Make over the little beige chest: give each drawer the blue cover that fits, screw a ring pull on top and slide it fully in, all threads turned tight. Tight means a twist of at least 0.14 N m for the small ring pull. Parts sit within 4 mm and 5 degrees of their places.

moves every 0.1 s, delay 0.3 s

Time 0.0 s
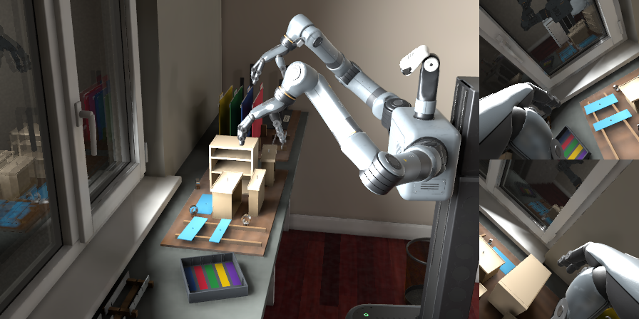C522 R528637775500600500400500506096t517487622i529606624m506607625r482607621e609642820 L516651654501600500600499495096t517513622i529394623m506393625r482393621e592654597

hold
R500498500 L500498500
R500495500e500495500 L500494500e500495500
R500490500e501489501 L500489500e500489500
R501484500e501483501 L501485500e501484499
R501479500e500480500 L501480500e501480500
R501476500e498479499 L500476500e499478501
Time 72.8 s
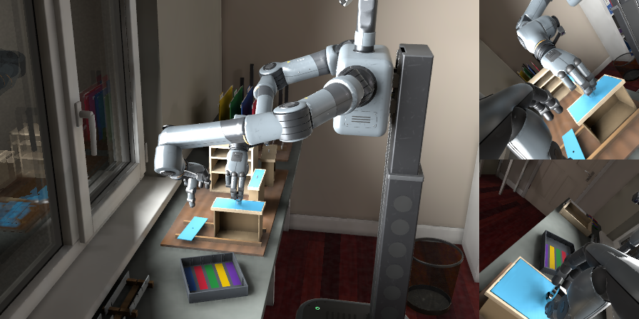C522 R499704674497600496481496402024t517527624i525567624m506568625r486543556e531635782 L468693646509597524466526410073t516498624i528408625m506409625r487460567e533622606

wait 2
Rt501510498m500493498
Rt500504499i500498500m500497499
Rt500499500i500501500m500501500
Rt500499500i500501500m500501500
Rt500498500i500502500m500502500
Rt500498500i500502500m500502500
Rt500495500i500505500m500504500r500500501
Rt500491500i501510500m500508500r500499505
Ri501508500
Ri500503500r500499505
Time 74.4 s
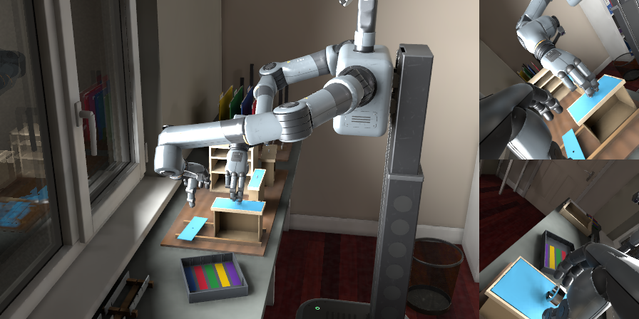C522 R498705674497600496481496402045t517516624i526578624m506578625r487542562e531635782 L468693646509597524466526410073t516498624i528408625m506409625r487460567e533622606

hold
R500500500501503499500
R499501499503508497500
R499501499503514497500
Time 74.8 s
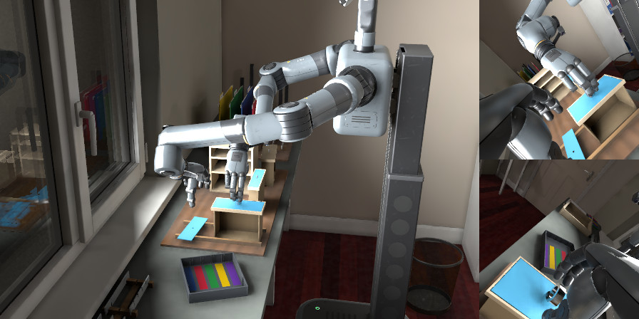C522 R498705674497600496481496402045t517516624i526578624m506578624r487540566e531635782 L468693646509597524466526410073t516498624i528408625m506409625r487460567e533622606

R500500499501520499500
R501500499500523500500
R500500500500523500500
R500499500500520500500
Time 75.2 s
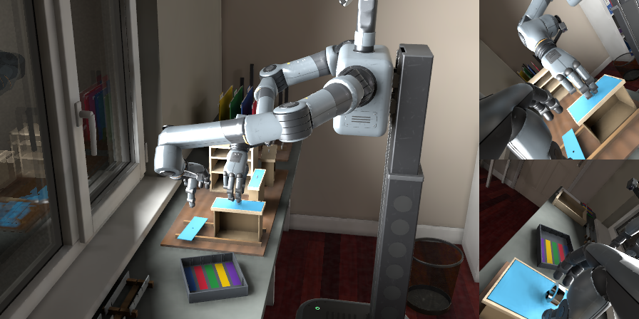C522 R498705674500600500462500408045t517516624i526578624m506578624r487540567e532639781 L468693646509597524466526410073t516498624i528408625m506409625r487460567e533622606

R500499500500515501500
R500500500500508501500
R501501500500503500500
hold
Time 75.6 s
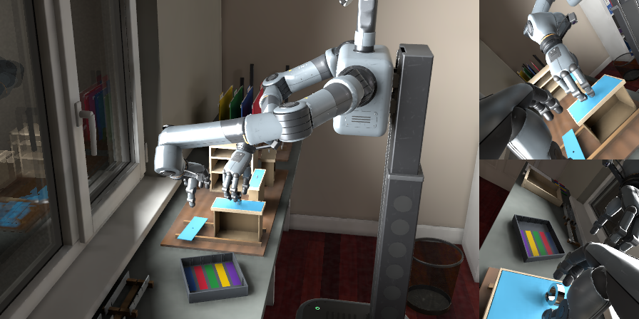C522 R498705674499600500436500423045t517516624i526578624m506578624r487540567e535646780 L468693646509597524466526410073t516498624i528408625m506409625r487460567e533622606

R500500500
Rt500498500i500502500m500502500 Lt500502500i500499500m500498500
Rt500492500i501508500m500507500 L501503507498499499500t500507500i501493500m500493500
R501500499500499500500t500487500i501513500m500512500 L503508515496499497500t500508500i501492500m500492500
R502500500t500483500i502516500m500516500 L504513524493498495500
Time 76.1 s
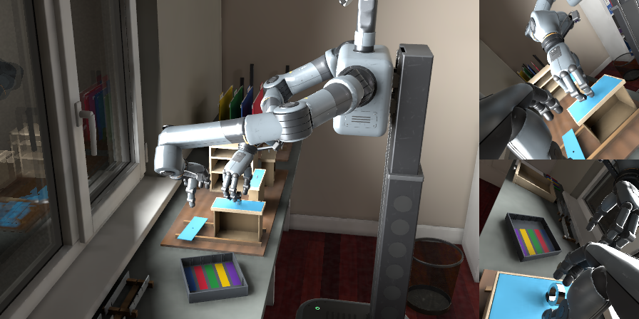C522 R498705674500600500434500425046t517516624i526578624m506578624r487540567e535647780 L468693646509597524466526410073t516498624i528408625m506408625r487460567e533622606

R502500503t500482499i502516500m500517500 L504517531490497493500
R502500504499500500500t500486499i501513500m500514500 L509519535488496492500
R503499503 L514518537487496491500
R503499503499500501500 L518513535488496491500e492499508
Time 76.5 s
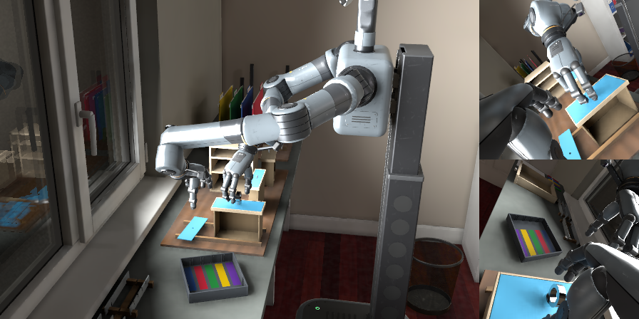C522 R499705673499600500435500424070t517504624i528590625m506590624r487540567e535647780 L470696652513597519469522408089t516506624i528400625m506401625r487460567e531623607

R502499503 L520508531489496491500e493496507
R502500503499500501500 L518506525491497493500
R503499503 L513505519494498495500
R503500503 L507503511
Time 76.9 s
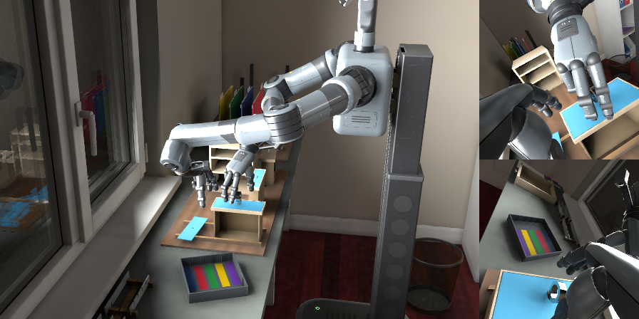C522 R500705675499600499435498424096t517490623i529604624m506604624r487540567e536648782 L477704668527596500477506403090t516506624i528400625m506400625r487460567e526624612

R502499502499500500500
R502499502 L500499499500500500500
R502499503499500501500
R502500503 L500500500
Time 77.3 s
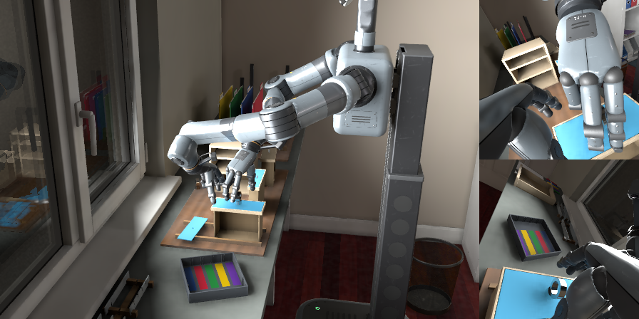C522 R501705676498600498435497424096t517490623i529603624m506604624r487540567e537648784 L482706675533594493480500402090t516506624i528400625m506400625r487460567e525624614

R502500503
R502500503499500501500
R502500502
R502499502
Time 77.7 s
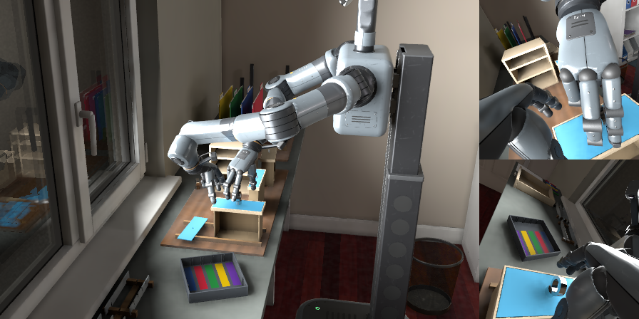C522 R501704677497600496435495424096t517490623i529603624m506604624r487540567e538649786 L482706675533594493480500402090t516506624i528400625m506400625r487460567e525624614

R502499503
R502500503499500501500
hold
hold
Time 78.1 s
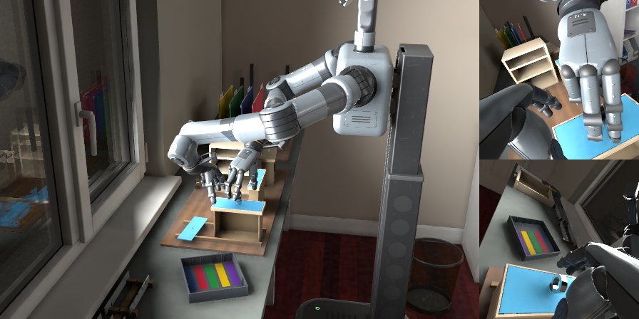C522 R502704678496600495435494424096t517490623i529603624m506604624r487540567e539650787 L482706675533594493480500402090t516506624i528400625m506400625r487460567e525624614

hold
L503509499500499500500
L505518498500498499500
L506519498
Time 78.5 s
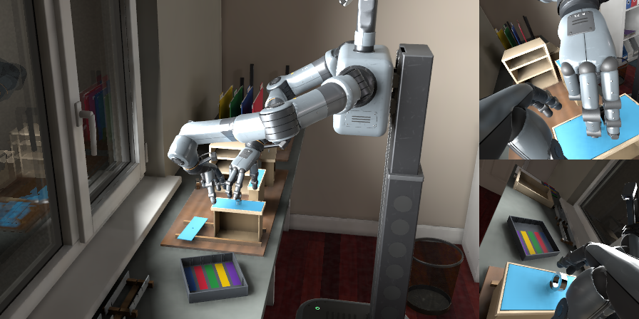C522 R503704679495600495435493424096t517490623i529603624m506604624r487540567e539650788 L482706675533594493480500402090t516506624i528400625m506400625r487460567e525624614

L505516499
L504509500
hold
hold
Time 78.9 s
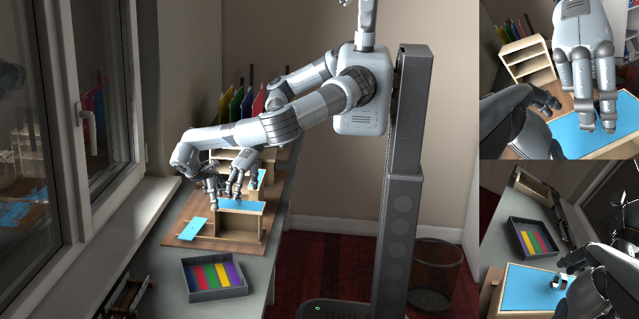C522 R503704679495600495435493424096t517490623i529603624m506604624r487540567e539650788 L483712674534594494481500402090t516506624i528400625m506400625r487460567e526628614

L500500500
Lt501497500i500504500m500503500
Lt501495500i499506500m500505500
hold
Lt500496500i499505500m500505500
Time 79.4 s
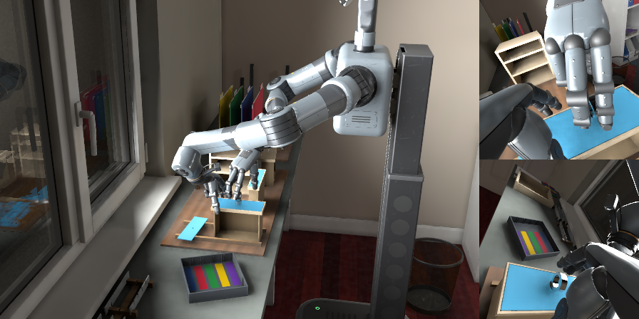C522 R503704679495600495435493424096t517490623i529603624m506604624r487540567e539650788 L484714674534594494481500402090t516506624i528400625m506400625r487460567e526628614

Lt500495500i499506500m500505500
Li500501500m500505500
Lt499500500m500505500
Lt500493501i500505501m500503500
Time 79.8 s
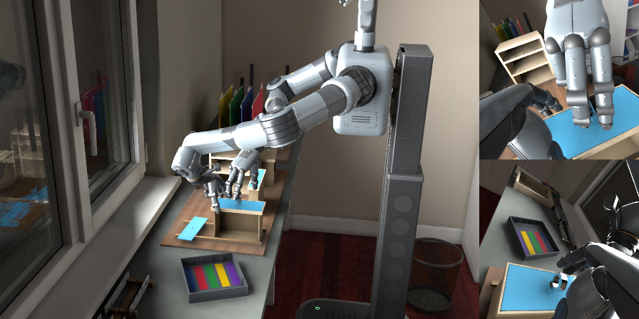C522 R503704679495600495435493424096t517490623i529603624m506604624r487540567e539650788 L484714674534594494481500402079t517501624i528406625m506406625r487460567e526628614

Lt501477500i499513500m500510499r500500497
Lt502461496i499520499m500516497
Lt503458494i498521499m500519497r500500497
Lt503458494i498522499m500520497r500500497
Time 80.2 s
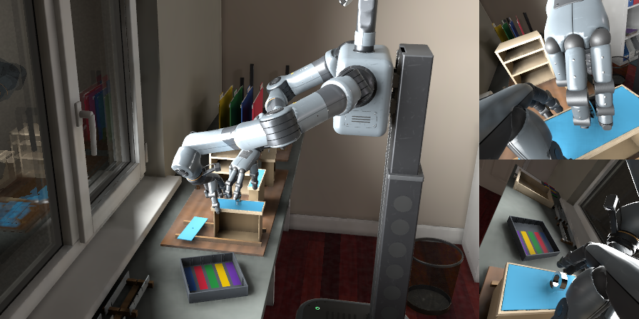C522 R503704679495600495435493424096t517490623i529603624m506604624r487540567e539650788 L484714674534594494481500402073t517498624i528410625m506409625r487460566e526628614

Lr500500497
Lr500500497
Lr500500497
R500500501
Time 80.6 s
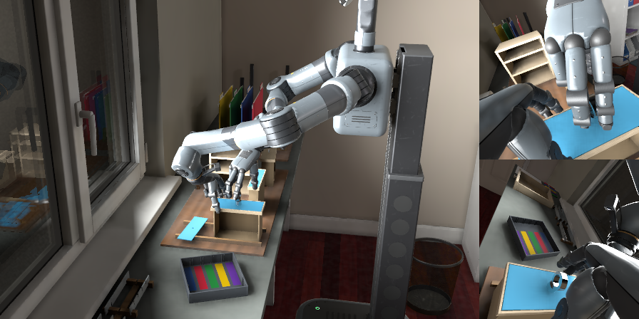C522 R503704679495600495435493424096t517490623i529603624m506604624r487540567e539650788 L484714674534594494481500402071t516497624i528410625m506410624r487460562e526628614

R497500504 L501501500t504459494r500499497
R494500509500501500500
R495500514 L500501500
R498500518e502494516 Lr500499499
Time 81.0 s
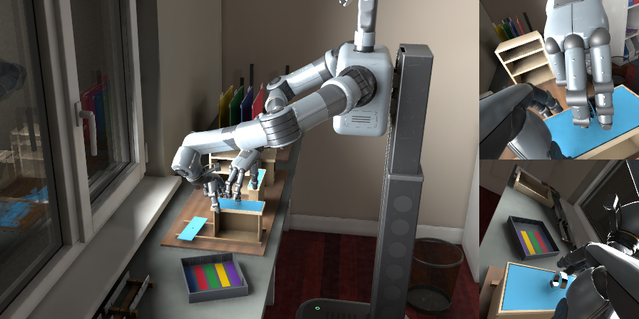C522 R503704679495600495435493424096t517490623i529603624m506604624r487540567e539650788 L484714674534594494481500402071t516497624i528410625m506410624r487460559e526628614

R501500520
R504500518
R510500513
R516500508
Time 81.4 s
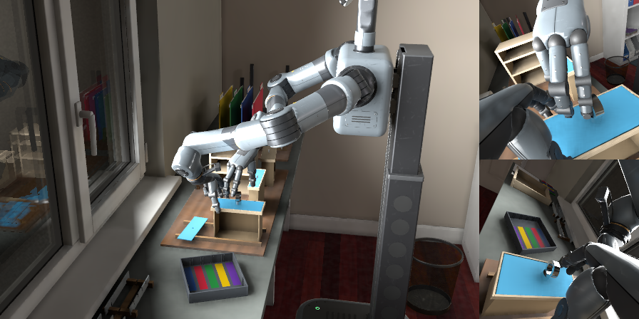C522 R501704687495600495434493425096t517490623i529604624m506604624r487540567e541648795 L484714674534594493481500402071t516497624i528410625m506410624r487458557e526628614

R519500500
R518500493
R517500488500500500500
R515500486
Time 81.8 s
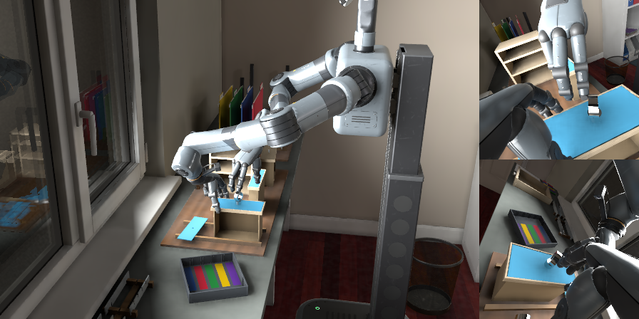C522 R507704691495600495434493425096t517490623i529604624m506604624r487540567e544650800 L484714674534594493481500402071t516497624i528410625m506410624r487458557e526628614

R511500484 Lt505459494r500499500
R507500482
R499500482
R491500484e492497484
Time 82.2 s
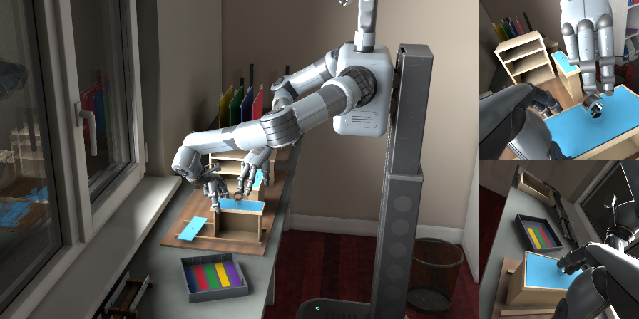C522 R514704685495600495434493425096t517490623i529603624m506603624r487540567e543653795 L484714674534594493481500402071t516497624i528410625m506410624r486458557e526628614

R484500491m500502500
R481500498500501500500
R481500506m500503500
R483500511
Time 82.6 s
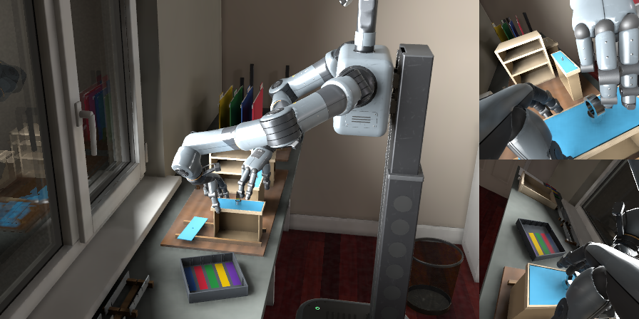C522 R512704678495600495434493425096t517490623i529603624m506602625r487540567e541653790 L484714674534594494481500402071t517497624i528410625m506410624r486457557e526628614

R484500514
R487500515m500499500
R493500517
R500501519
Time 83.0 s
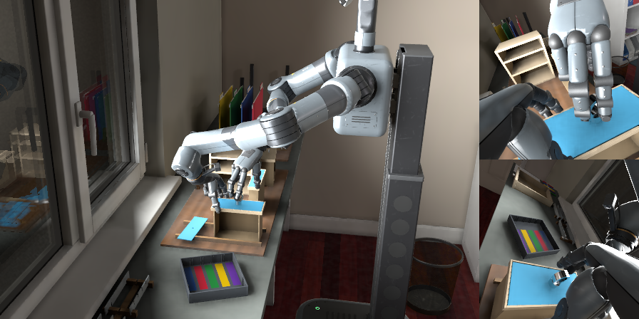C522 R504704681495600495434493426096t517490623i529603624m506606625r487540567e540651790 L484714674534594493481500402071t517497624i528410625m506410624r486457557e526628614

R509501516m500499500
R515500511e506499512
R518500503i500498501e504501506
R518500495e502505499
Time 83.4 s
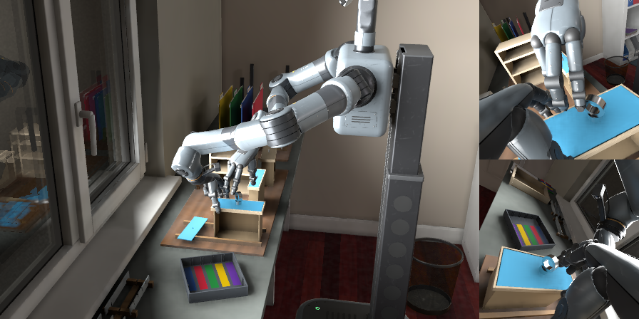C522 R503704690495600495433492426096t517490623i529605624m506605625r487540567e543650798 L484714674534594493481500402071t517497624i528410625m506410624r486457557e526628614

R518500489e501507494
R517500486e500507490
R512500485e498506488
R510500485i500501500e497505487
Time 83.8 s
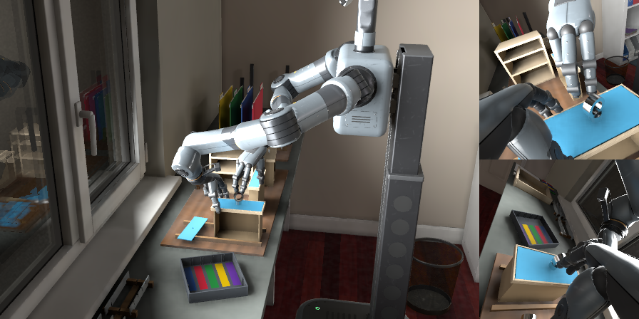C522 R510704688495600494434492426096t517490623i529602625m506604625r487540567e544652798 L484714674534594493481500402071t517497624i528410625m506410624r486457557e526628614

R505500490
hold
hold
Rm500502500
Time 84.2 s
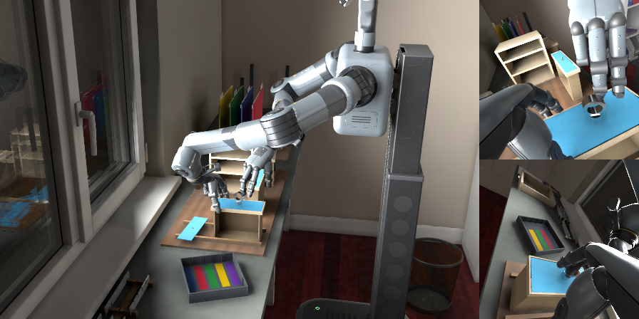C522 R515704683495600495433493426096t517490623i529603625m506603625r487540567e543654793 L484714674534594493481500402071t517497624i528410625m506410624r486457557e526628614

R500500499
R499500495 L501501500
R497500491
R492500489m500502500
R486501490
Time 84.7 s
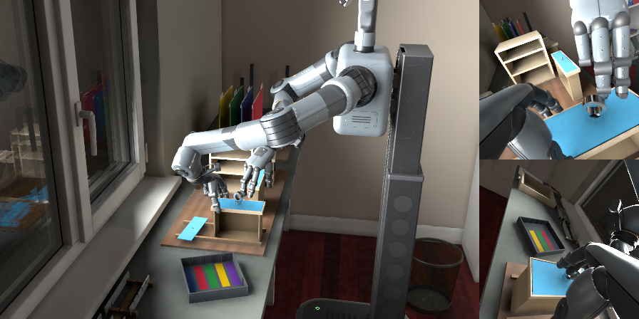C522 R515704682495600495434493426096t517490623i529602625m506603625r487540567e543654792 L484714674534594493481500402071t517497624i528410625m506410624r486457557e526628614

R482500496
R482500504m500502499
R483500510
R484500514
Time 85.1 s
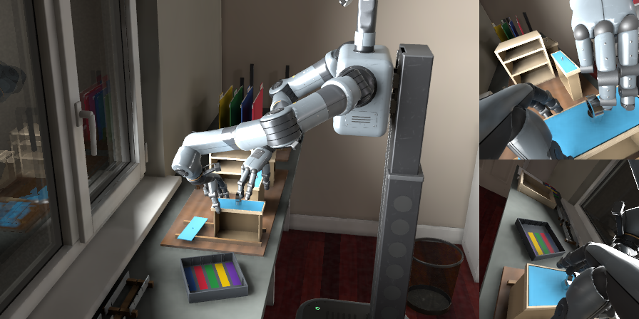C522 R510705678495600495434493425096t517490623i529602625m506604625r487540567e541653788 L484714674534594493481500402071t517497624i528410625m506410624r486457557e526628614

R487500516m500499500
R491500516m500499500
R498501518e503494516
R506501518
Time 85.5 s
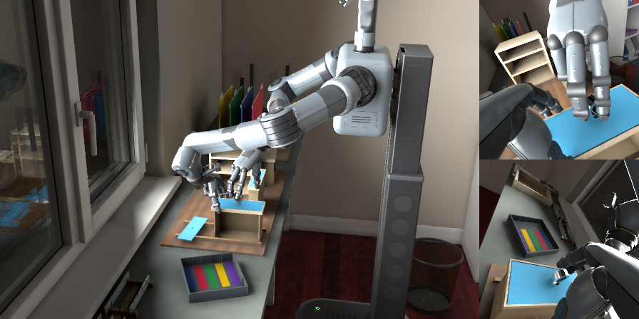C522 R503704683495600495434493425096t517490623i529603625m506606624r487540567e541651792 L484714674534594493481500402071t518497624i528410625m506410624r486457557e526628614

R513501513
R518501506
R519500497m500499501
R517499490 Lt502459494
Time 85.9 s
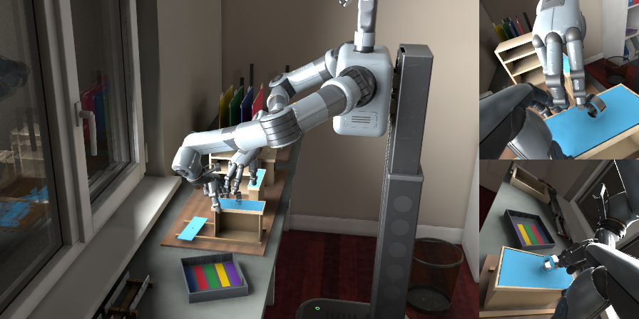C522 R503705690495600495433492426096t517490623i529604624m506605624r487540567e543650799 L484714674534594494481500402071t518497624i528410625m506410624r486457557e526628614

R517500487 L500501499
R514500486
R510500484
R504500482
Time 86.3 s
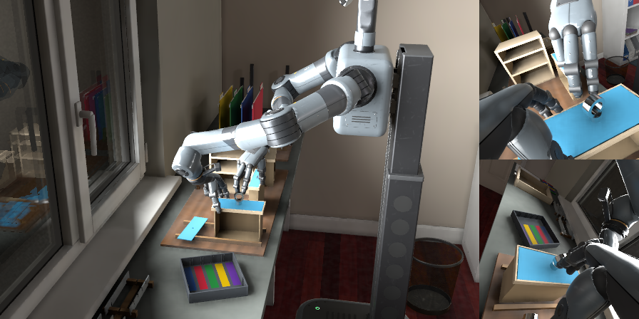C522 R510705689495600495433492426096t517490623i529602625m506604625r487540567e545652799 L484714674534594494481500402071t518497624i528410625m506410624r486457557e526628614

R497500482
R490500485m500502499
R484500492e493494491
R480500499m500503499e494492497
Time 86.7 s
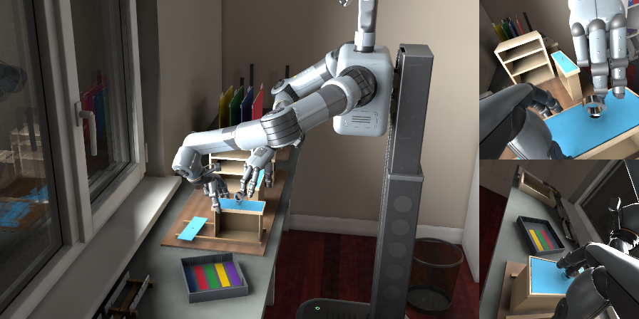C522 R515705681495600495434493426096t517490623i529602625m506602625r487540567e543655791 L485714674534594493481500402071t517497624i528410625m506410624r486457557e526628614

R481500506e497494503
R483500511e499495508
R485501514e500495511
R487501515m500499500e501494512
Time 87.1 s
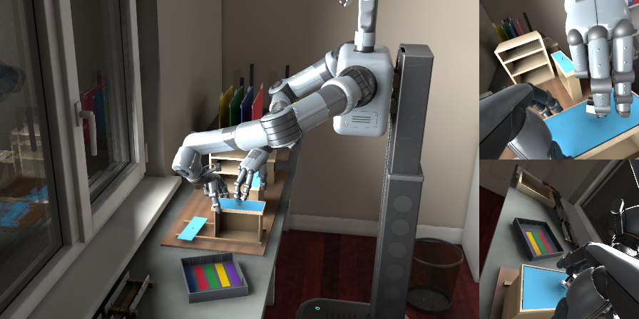C522 R507705679495600495434493425096t517490623i529602625m506605624r487540567e541653789 L484714674534594494481500402071t517497624i528410625m506410624r486457557e526628614

R493500517
R498500518
R500501512m500499501
hold
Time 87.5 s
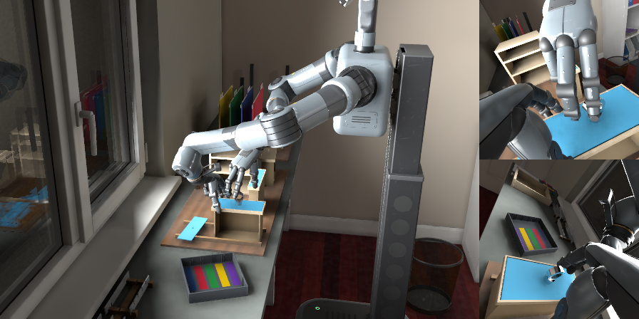C522 R501705685495600495434492426096t517490623i529604624m506605624r487540567e541650794 L484714674534594494481500402071t517497624i528410625m506410624r486457557e526628614

hold
hold
hold
R501500500
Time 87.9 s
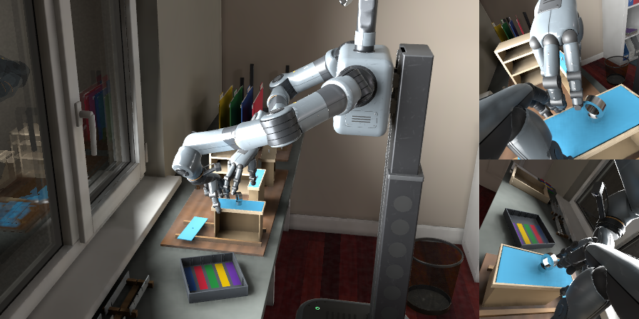C522 R501705689495600495434492426096t517490623i529603625m506604625r487540567e542650797 L484714674534594493481500402071t517497624i528410625m506410624r486457557e526628614

R502500502i500501500
R504500503
R505500503i500501500
R504500504
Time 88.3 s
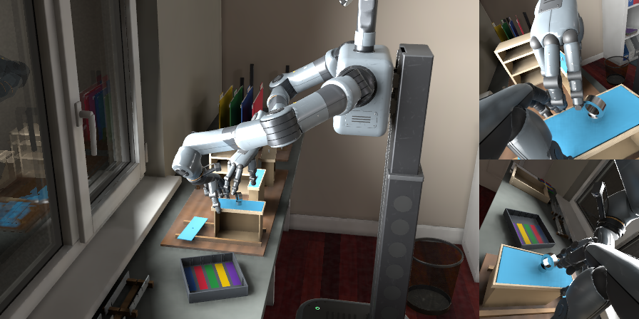C522 R502705689495600495433493426096t517490623i529603624m506604625r487540567e542650797 L484714674534594493481500402071t517497624i528410625m506410624r486457557e526628614

R504500503
R505500502
R506500502
R506500502
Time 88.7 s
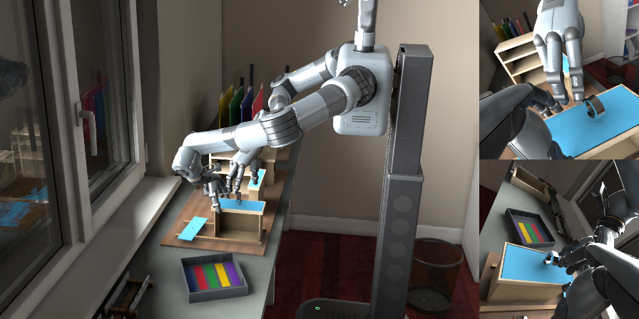C522 R504705691495600495433492426096t517490623i529604624m506604625r487540567e543650799 L484714674534594493481500402071t517497624i528410625m506410624r486457557e526628614

R505501500i500501500
R505501499
R506500499
R506500499
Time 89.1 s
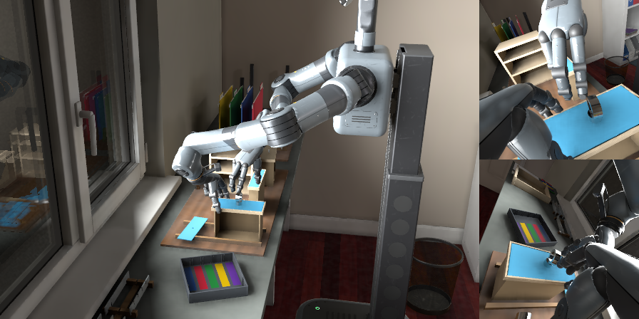C522 R506705691495600495433492426096t517490623i529603624m506604625r487540567e545651800 L484714674534594493481500402071t517497624i528410625m506410624r486457557e526628614

R505500497
R505500496
R504500497
R504500497
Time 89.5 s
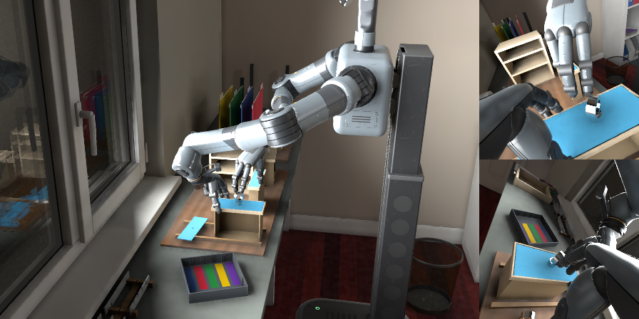C522 R508705691495600495433493426096t517490623i529604624m506604625r487540567e545652800 L484714674534594493481500402071t517497624i528410625m506410624r486457557e526628614

R504500496
R504500496
R504500496
R504500496
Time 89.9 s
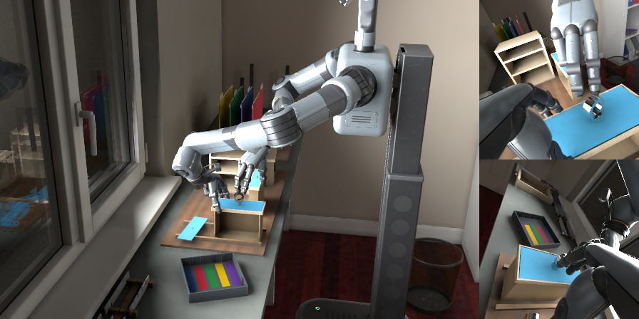C522 R510705690495600495434493426096t517490623i529604624m506604625r487540567e545653799 L484714674534594493481500402071t517497624i528410625m506410624r486457557e526628614

R504500496
R504500496
R504500496
R504501496
